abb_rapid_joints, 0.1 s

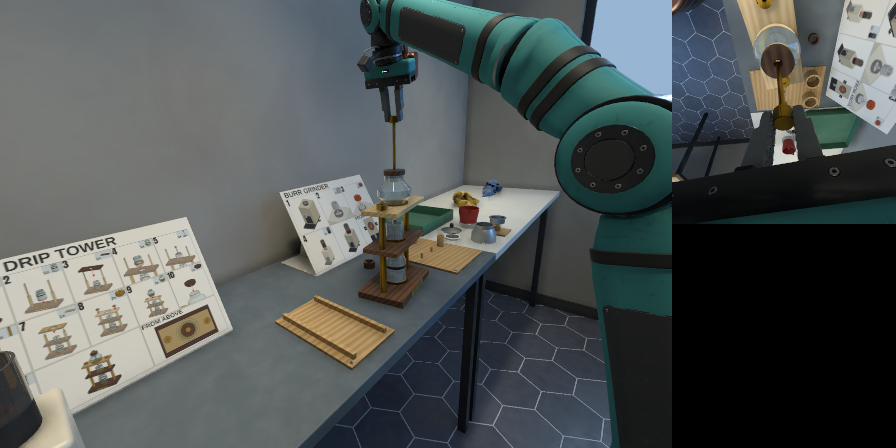R joints 30 8 54 -13 108 54, 587 -362 472, 2 -27 -96, 100 2 1, 20. Camera 263 397 443, 54 -79 -29, -83 -55 -6
MoveAbsJ [30.2,8.4,54.5,-13.3,107.6,53.6], vmax, fine, tool0;
g_MoveTo 20.5;

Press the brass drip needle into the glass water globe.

MoveAbsJ [30.1,5.9,62.4,-12.9,102.3,54.9], vmax, fine, tool0;
g_MoveTo 9.7;
